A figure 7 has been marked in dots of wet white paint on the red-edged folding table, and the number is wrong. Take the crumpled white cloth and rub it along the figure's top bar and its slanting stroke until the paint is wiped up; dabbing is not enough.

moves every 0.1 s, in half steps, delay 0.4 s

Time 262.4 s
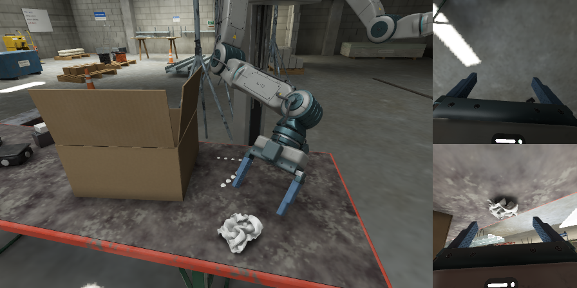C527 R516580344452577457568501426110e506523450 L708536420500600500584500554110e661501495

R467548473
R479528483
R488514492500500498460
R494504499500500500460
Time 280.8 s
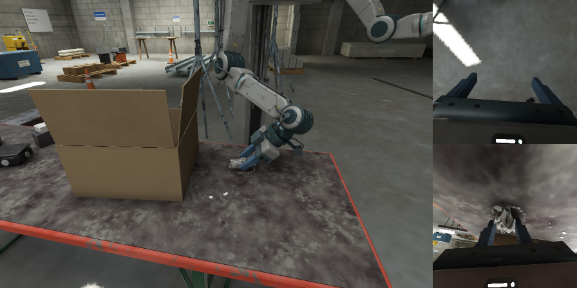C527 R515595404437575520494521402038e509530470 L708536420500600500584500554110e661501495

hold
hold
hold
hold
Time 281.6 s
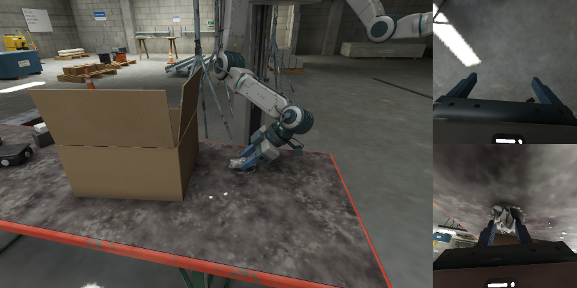C527 R515595404437575520494521402038e509530470 L708536420500600500584500554110e661501495

hold
hold
hold
hold
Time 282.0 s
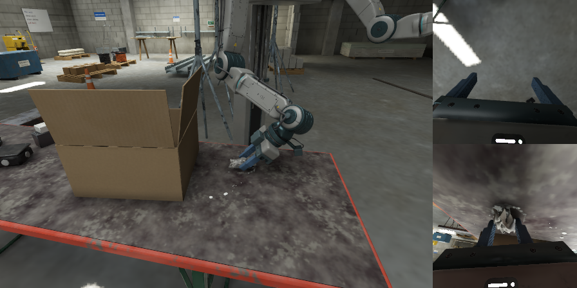C527 R515595404437575520494521402038e509530470 L708536420500600500584500554110e661501495

hold
hold
hold
hold
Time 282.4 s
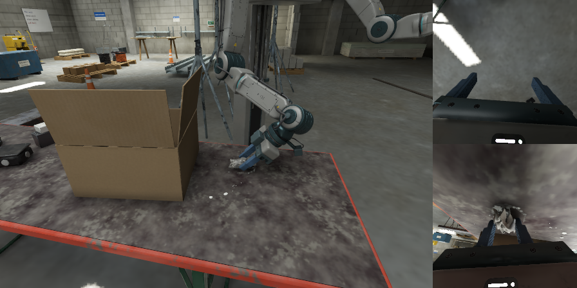C527 R515595404437575520494521402038e509530470 L708536420500600500584500554110e661501495

hold
hold
hold
hold
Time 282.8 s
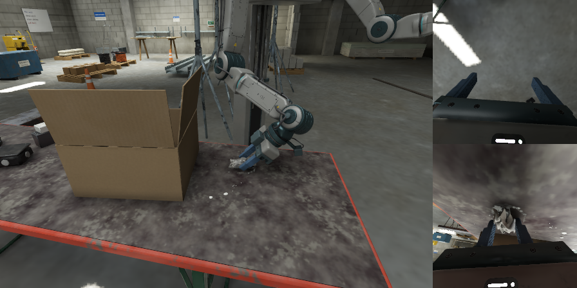C527 R515595404437575520494521402038e509530470 L708536420500600500584500554110e661501495

hold
hold
hold
hold
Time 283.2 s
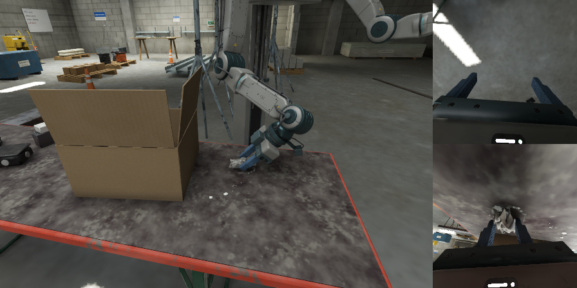C527 R515595404437575520494521402038e509530470 L708536420500600500584500554110e661501495

hold
hold
hold
hold
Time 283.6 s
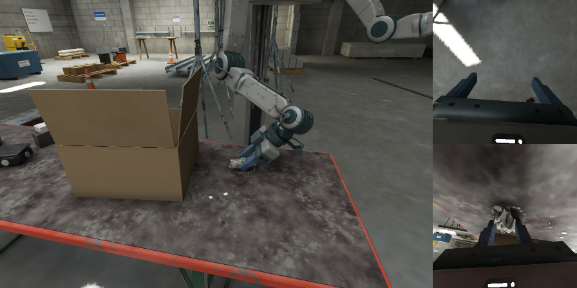C527 R515595404437575520494521402038e509530470 L708536420500600500584500554110e661501495

hold
hold
hold
hold
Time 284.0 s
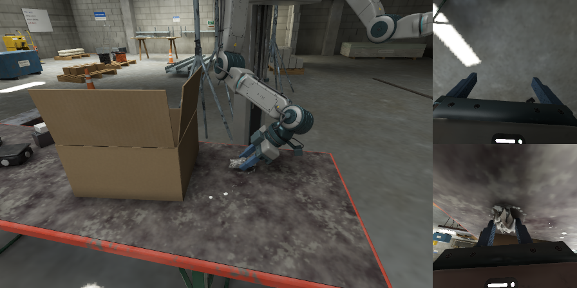C527 R515595404437575520494521402038e509530470 L708536420500600500584500554110e661501495

hold
hold
hold
hold
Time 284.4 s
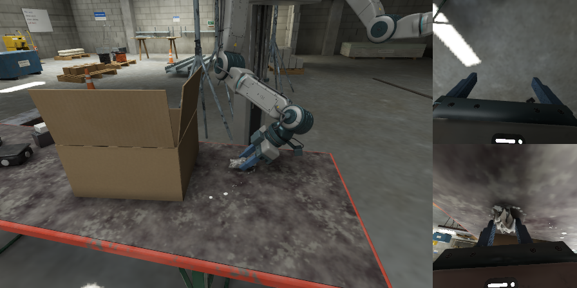C527 R515595404437575520494521402038e509530470 L708536420500600500584500554110e661501495

hold
hold
hold
hold
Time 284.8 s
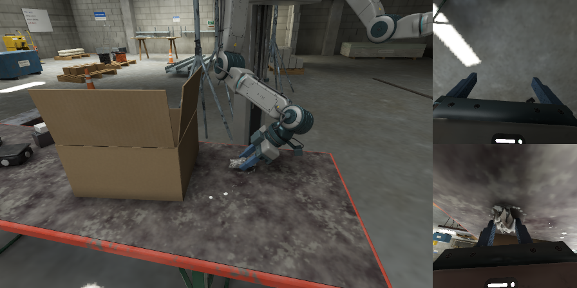C527 R515595404437575520494521402038e509530470 L708536420500600500584500554110e661501495

hold
hold
hold
hold
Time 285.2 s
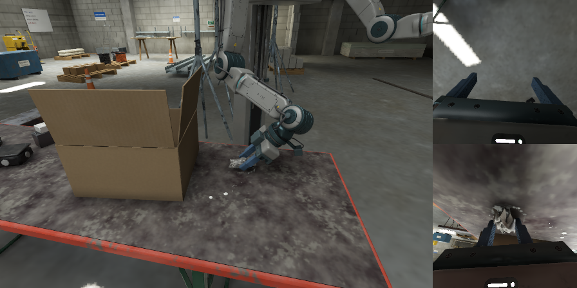C527 R515595404437575520494521402038e509530470 L708536420500600500584500554110e661501495

hold
hold
hold
hold
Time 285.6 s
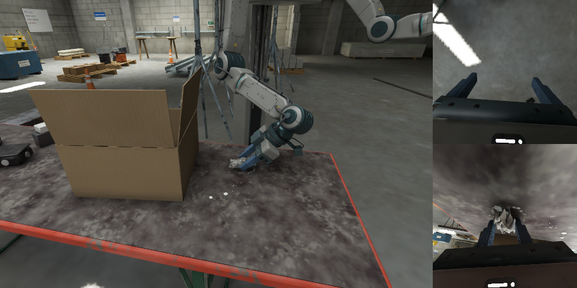C527 R515595404437575520494521402038e509530470 L708536420500600500584500554110e661501495

hold
hold
hold
hold
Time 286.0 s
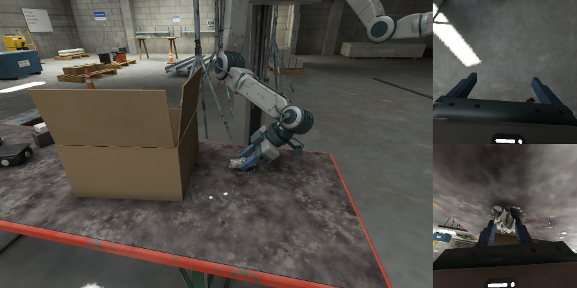C527 R515595404437575520494521402038e509530470 L708536420500600500584500554110e661501495

hold
hold
hold
hold
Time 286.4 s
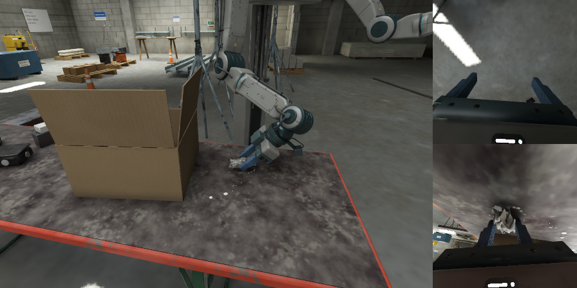C527 R515595404437575520494521402038e509530470 L708536420500600500584500554110e661501495

hold
R499488492494506501500
R497480482489514504500
R495474470481524505500
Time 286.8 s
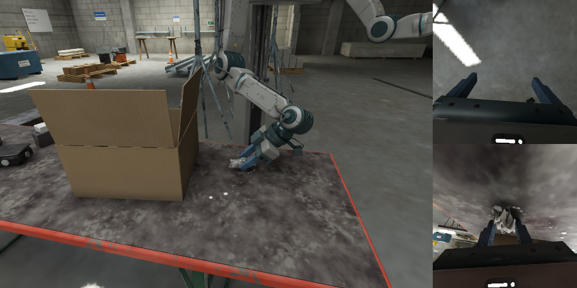C527 R515595404437575520494521402038e509530470 L708536420500600500584500554110e661501495

R494476465477530508500
R494484463473534509500
R495490460471536509500
R494494463469538509500
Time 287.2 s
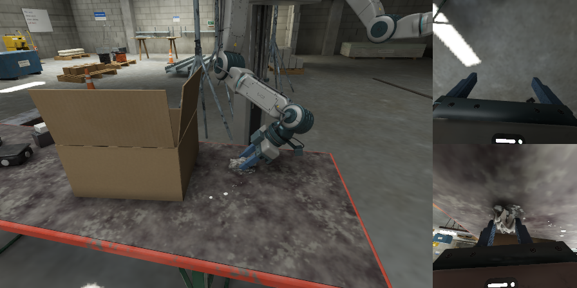C527 R515594403437575520491519402038e509530469 L708536420500600500584500554110e661501495

R494496463471536509500
R495498468475532508500
R498500474479528508500
R498506476483522505500
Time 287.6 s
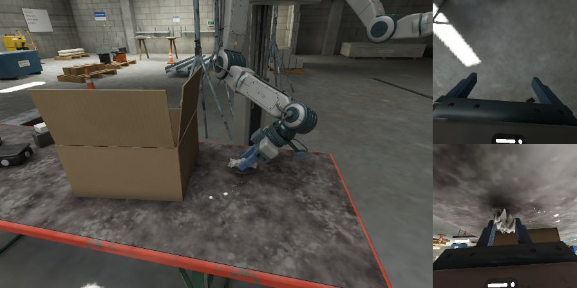C527 R514591397437575521473504404038e509528464 L708536420500600500584500554110e661501495

R496512474487516504500
R494516475489512504500
R490516475490512504500
R481512471
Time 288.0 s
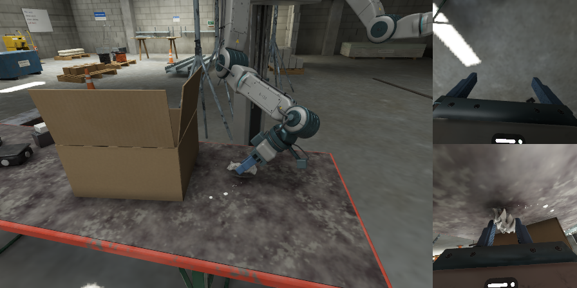C527 R514591391437575522455489411038e510527458 L708536420500600500584500554110e661501495

R470506467496506501500
R459502460
R454502459498502500500
R452500457
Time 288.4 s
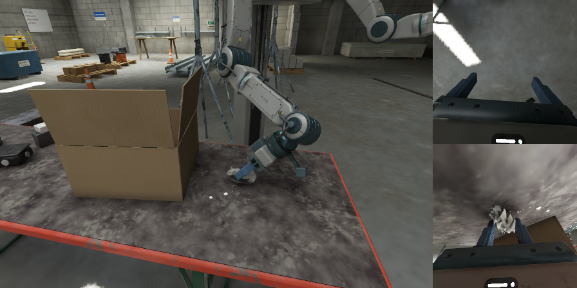C527 R513594386437575522448481417038e512525453 L708536420500600500584500554110e661501495

R452500457
R452500457498496500500
R452498455496490501500
R454498457498486500500
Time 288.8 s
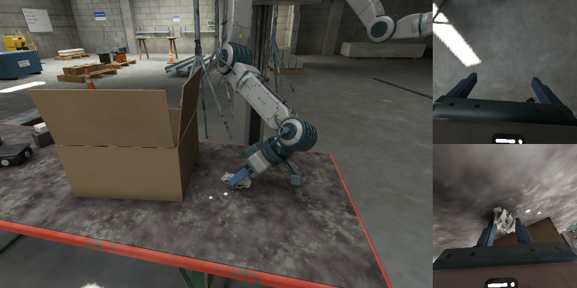C527 R508594381438575524445480419038e512522447 L709536420500600500584500554110e661501495

R454498457498482500500
R459496460500480500500
R464496466500480498500
R473496474506482497500
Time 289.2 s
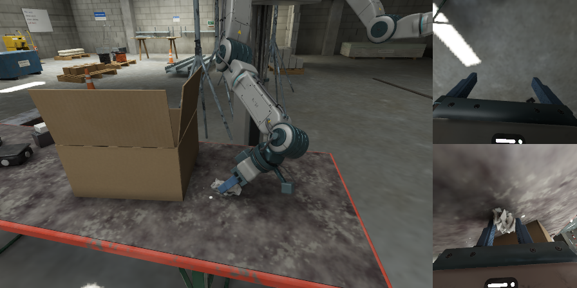C527 R500595373438575523446480418038e510519441 L708536420500600500584500554110e661501495

R479498481509486494500
R486498488515490493500
R490498491517492491500
R493498493517492491500
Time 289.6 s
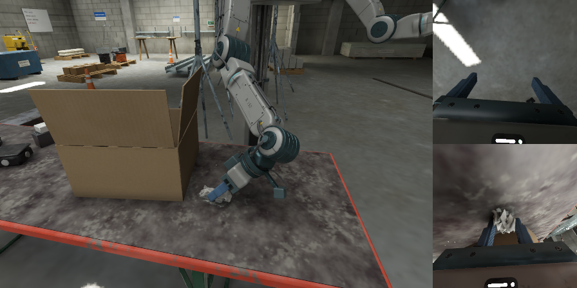C527 R493595366436575516455480413038e508516438 L708536420500600500584499554110e661501495

R495496495517494491500
R498496500515494493500
R503496504515496493500
R506496511517496493500
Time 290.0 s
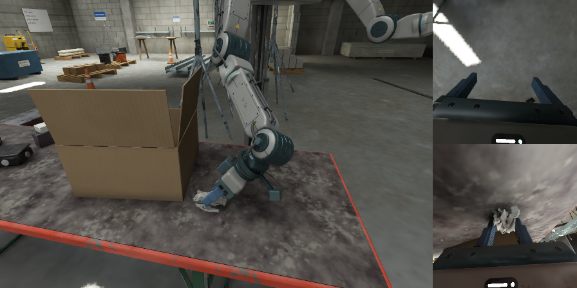C527 R490595363437576517460487409038e508514434 L708536420500600500584500554110e661501495

R511496514517498493500
R516496520519498493500
R520496523519500493500
R527496530521502492500
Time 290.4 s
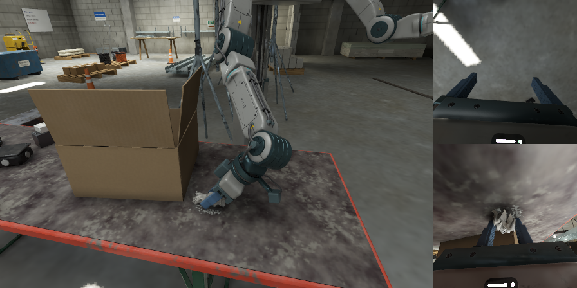C527 R489595362440577522463498407038e510511430 L708536420501600500584499554110e661501495

R535496539519504491500
R540496546517508493500
R545498551513512494500
R547498551
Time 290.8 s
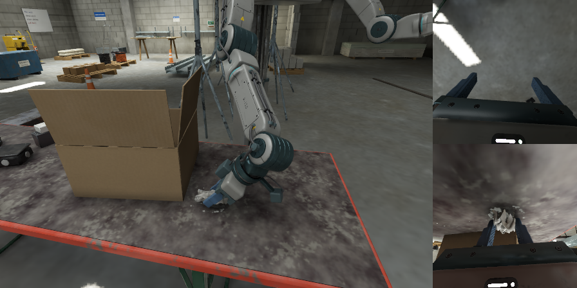C527 R491595364442576529465508407038e512509427 L708536420500600500584500554110e661501495

R547498551
R545498547502504498500
R540498542
R527500530
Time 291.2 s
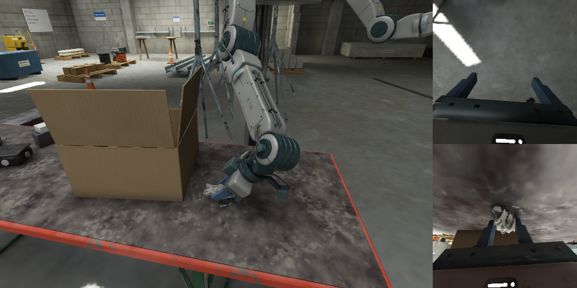C527 R497595370446575538462519409038e514510428 L708536420500600500584500554110e661501495

hold
R506500509
hold
hold
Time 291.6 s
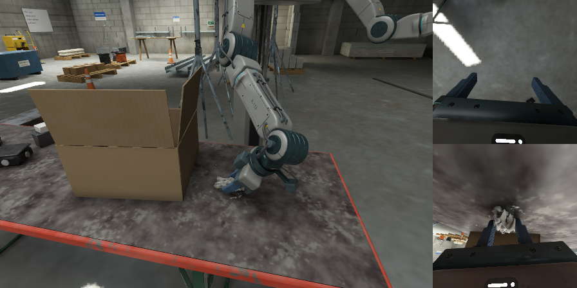C527 R504594377448575541460521411038e513515435 L708536420500600500584500554110e661501495

hold
hold
hold
hold
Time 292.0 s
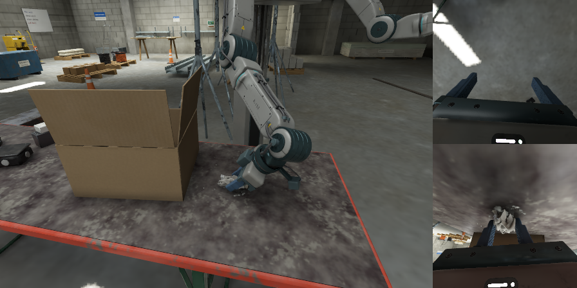C527 R506594379448575541459521411038e513516436 L708536420500600500584500554110e661501495

hold
hold
R501482504500496498500
R500464502498490498500
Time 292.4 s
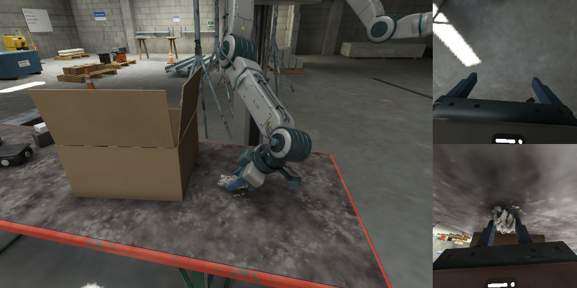C527 R506594379448575541459521411038e513516436 L708536420500600500584500554110e661501495

R499454492496486501500
R497456484496482501500
R497470470494476501500
R497484456492468501500
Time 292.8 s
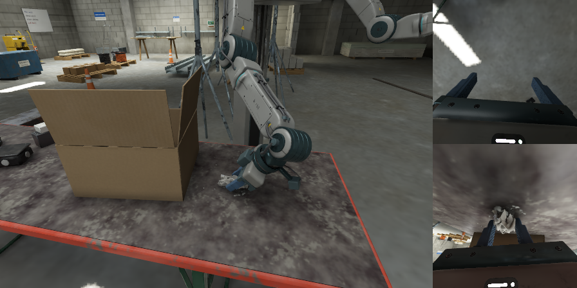C527 R506594379448575541460521411038e513516437 L708536420500600500584500554110e661501495

R499494437490462502500
R501496421490458500500
R499496413490454500500
R500496407488454500500
